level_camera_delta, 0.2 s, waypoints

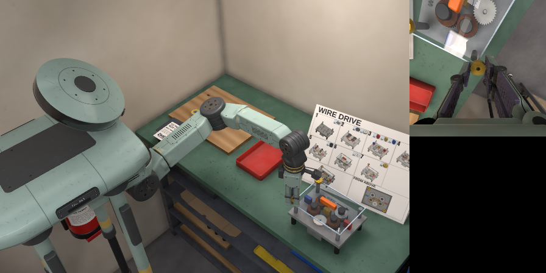R 174 1186 999, 1 100 0, -31 0 -95, 26. Camera 1335, -7 66 75, 99 10 0

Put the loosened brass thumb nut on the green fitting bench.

R460511537500512501492
